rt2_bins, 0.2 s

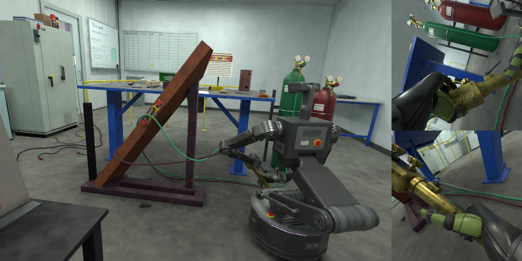R 411 33 204, -13 87 -47, 99 12 -5, 3, tips 104 24 85, 20 45 120, 5 39 101, -10 36 101, -26 38 104. L 432 122 392, 76 16 -63, -56 66 -50, 25, tips 18 -18 125, 16 -73 125, 6 -45 63, -10 -43 56, -22 -42 51. Base. Camera -1157 905 1102, 95 -18 -26, -17 -98 5

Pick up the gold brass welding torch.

0 128 128 128 128 128 128 255 119 142 132 128 123 124 129 124 122 129 125 123 129 126 127 128 128 128 128 128 128 228 128 128 128 128 128 128 128 128 128 128 128 128 128 128 128 128 128 128
